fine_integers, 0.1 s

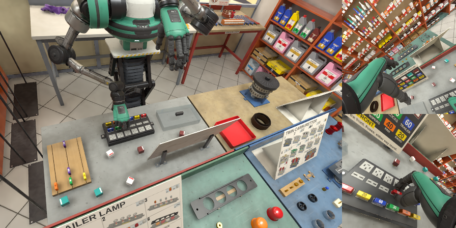R 358 -175 52, 2 2 -100, 99 -10 2, 2, tips 15 36 124, 27 52 125, 7 54 124, -10 43 56, -22 42 51. L 488 -85 555, 0 0 -100, -100 0 0, 96, tips 15 12 123, 21 -106 124, 4 -106 125, -13 -107 122, -28 -104 102. Base. Camera 940 -365 871, -52 43 -74, 45 87 19
35811,-17492,5198,23240,21074,458,237,1498,3554,12393,2686,5184,12521,696,5397,12397,-1023,4295,5593,-2206,4201,5092,48834,-8452,55498,22208,-22208,13,9600,1509,1199,12309,2108,-10569,12423,399,-10623,12529,-1252,-10686,12156,-2814,-10441,10220,0,0,0

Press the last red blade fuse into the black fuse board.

35610,-17384,4919,23256,21148,361,0,1490,4049,12243,2485,4982,12473,513,5149,12300,-1032,4307,5554,-2170,4202,5101,49005,-8470,55451,22202,-22203,-2,9600,1509,1199,12309,2108,-10568,12422,399,-10623,12529,-1252,-10686,12156,-2814,-10441,10220,2,1,1
